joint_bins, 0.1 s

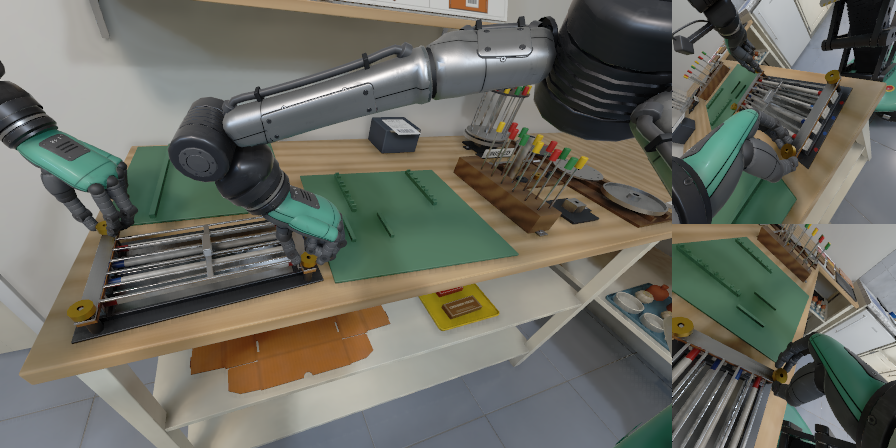R joints 137 22 -121 102 105 -104 163, 484 -137 876, 0 -2 -100, -8 -100 2, 19, tips 15 28 124, 25 61 125, 7 63 125, -10 43 56, -22 42 51. L joints 107 17 -86 31 123 -102 -101, 635 143 874, 1 0 -100, 50 87 0, 20, tips 18 -27 125, 23 -62 125, 7 -62 125, -10 -43 56, -22 -42 51. Torso joints 139. Base. Head -22 25. Camera 204 -35 1185, 69 -35 -63, -37 -92 10

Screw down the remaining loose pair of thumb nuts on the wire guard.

130 132 129 138 117 132 111 59 128 128 128 128 129 128 128 130 128 128 128 128 128 128 128 126 145 131 156 128 146 156 59 128 129 127 128 128 128 128 127 128 128 128 128 128 128 128 128 128 128 128 128 128
